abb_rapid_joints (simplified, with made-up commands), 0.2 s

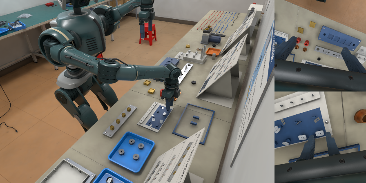R joints 86 12 -103 60 -87 76 -123, 567 -74 40, 0 0 -100, 17 99 0, 27. L joints 117 48 -85 118 119 -103 74, 344 172 322, 0 0 -100, 0 100 0, 110. Torso joints 374. Base. Camera 740 -846 725, -33 73 -60, 92 40 -3
T_ROB_R: MoveAbsJ [85.5,12.2,-102.9,59.7,-86.9,76.0,-122.8], v10, fine, tool0;
T_ROB_R: g_MoveTo 27.3;
T_ROB_L: MoveAbsJ [117.5,48.0,-85.2,117.6,118.7,-103.0,73.9], v10, fine, tool0;
T_ROB_L: g_MoveTo 110.0;
Set_torso [373.6];
Set_base [0.0,0.0,0.0];

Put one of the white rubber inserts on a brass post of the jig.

T_ROB_R: MoveAbsJ [84.5,12.2,-102.9,59.0,-86.9,75.0,-123.0], v50, fine, tool0;
